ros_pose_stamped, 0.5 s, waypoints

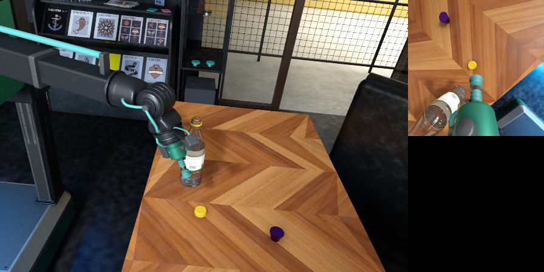R 368 837 137, 15 41 -90, 81 -57 -13, 40. Camera 963 855 625, -85 2 -53, -4 99 9
pose: {position: {x: 0.3679, y: 0.8367, z: 0.1369}, orientation: {x: -0.872, y: -0.435, z: -0.165, w: 0.154}}
gripper: {position: 0.0400}

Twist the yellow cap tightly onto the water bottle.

pose: {position: {x: 0.3514, y: 0.8824, z: 0.0616}, orientation: {x: -0.891, y: -0.455, z: 0.001, w: -0.001}}
